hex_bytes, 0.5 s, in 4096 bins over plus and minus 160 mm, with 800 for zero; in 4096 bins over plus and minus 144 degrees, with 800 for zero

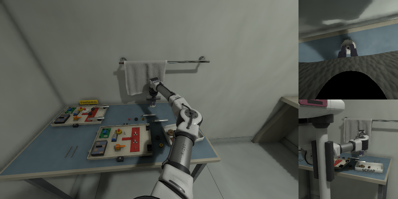R 30 508 680, -2 98 20, 99 0 11, 14. Base. Camera 520, 0 56 83, 100 0 0

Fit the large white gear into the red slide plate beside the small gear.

7B474F4CF8068017E4FFF800800800
